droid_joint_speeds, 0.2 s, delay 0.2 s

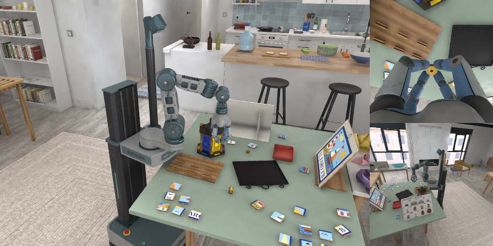R joints -2 -29 -15 126 2 68 37, 446 127 1030, 2 0 -100, 99 -14 2, 19, tips 0 -18 157, 20 0 157, 0 20 157, -19 0 157. Torso joints 588. Base. Camera 1040 -1070 1801, -51 73 -45, 82 57 0

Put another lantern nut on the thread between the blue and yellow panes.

[-0.49, -0.14, -0.28, -0.15, 0.01, 0.40, 0.52, 0.97, 0.000, 0.000, 0.000, 0.000, 0.000, 0.000, 0.000, 0.000, 0.000, 0.000, 0.000, 0.000, 0.000, 0.000, 0.000, 0.00]
